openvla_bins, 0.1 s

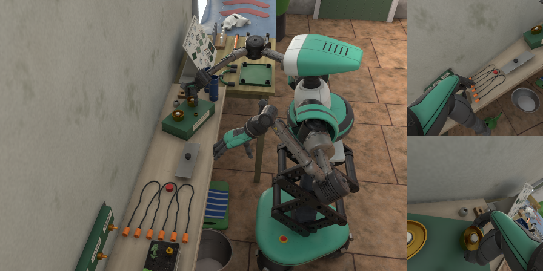R -59 -184 2058, 2 74 67, -49 -58 66, 53, tips 16 10 124, 24 78 125, 6 78 125, -10 43 56, -22 42 51. L 106 66 1401, 2 75 66, 99 8 -13, 96, tips 15 12 123, 21 -106 124, 4 -106 125, -13 -107 122, -28 -104 102. Base. Camera 1316, -2 -75 -66

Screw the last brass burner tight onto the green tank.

128 128 129 129 155 153 101 128 128 128 128 128 128 128 128 128 128 128 128 128 128 128 128 128 128 128 128 128 255 128 128 128 128 128 128 128 128 128 128 128 128 128 128 128 128 128 128
